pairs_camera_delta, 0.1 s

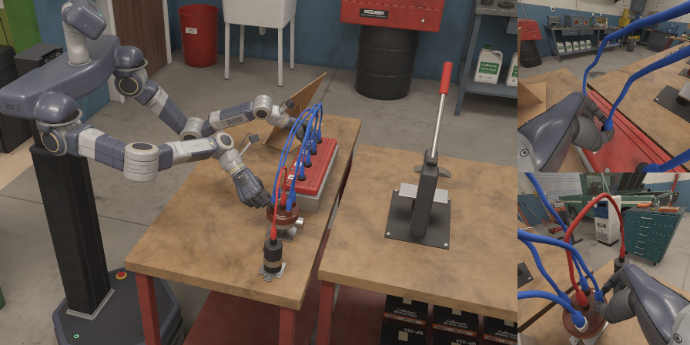R 38 95 1727, 63 61 48, 13 53 -84, 3, tips 17 33 124, 17 58 125, 6 45 63, -10 43 56, -21 42 51. L 196 -97 2042, 48 88 4, -67 40 -63, 4, tips 15 -32 124, 16 -57 125, 7 -46 62, -10 -43 55, -22 -42 51. Base. Camera 1137, 1 -84 -54

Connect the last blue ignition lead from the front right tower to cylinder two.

R: position x=+3 y=-2 z=+0 rotation rx=+0.2 ry=-0.4 rz=+0.6 grip=-3 thumb thumb_x=+0 thumb_y=+21 thumb_z=-8 index index_x=+2 index_y=-19 index_z=-8 middle middle_x=+0 middle_y=+0 middle_z=+0 ring ring_x=+0 ring_y=+0 ring_z=+0 little little_x=+0 little_y=+0 little_z=+0 | L: position x=+2 y=-4 z=-3 rotation rx=+0.2 ry=-0.4 rz=+0.6 grip=-4 thumb thumb_x=+0 thumb_y=-21 thumb_z=-7 index index_x=+4 index_y=+20 index_z=-8 middle middle_x=+0 middle_y=+0 middle_z=+0 ring ring_x=+0 ring_y=+0 ring_z=+0 little little_x=+0 little_y=+0 little_z=+0 | base forward=+0 left=+0 turn_left=+0.0
